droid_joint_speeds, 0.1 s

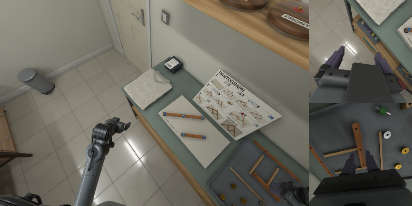R joints 41 92 -92 82 -39 7 34, 223 -672 78, 0 0 -100, -76 65 0, 32. L joints -27 -1 3 133 -3 -78 0, 369 260 163, 47 2 -88, 1 -100 -2, 94. Torso joints 574. Base. Camera 220 14 865, 42 10 -90, 23 -97 0

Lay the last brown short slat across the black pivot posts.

[-0.06, -0.10, -0.05, -0.10, 0.10, 0.01, 0.02, 0.66, 0.01, -0.01, 0.01, 0.00, 0.00, -0.01, -0.01, 0.00, -0.002, 0.000, 0.000, 0.00]
